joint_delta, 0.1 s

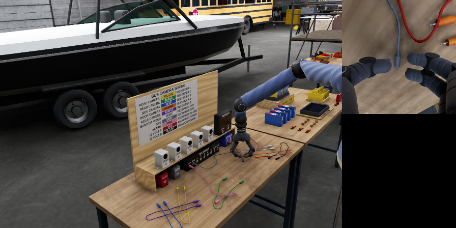R joints 82 75 -114 91 -61 6 -84, 577 -662 29, -10 14 -99, -98 -17 7, 23, tips 0 -24 159, 15 22 160, -15 22 160. Torso joints 908. Base. Camera 553 1134 1012, 26 -90 -35, -97 -26 -5

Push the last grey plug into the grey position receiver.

R484494499489518499497501t500500500i500501500m500501500
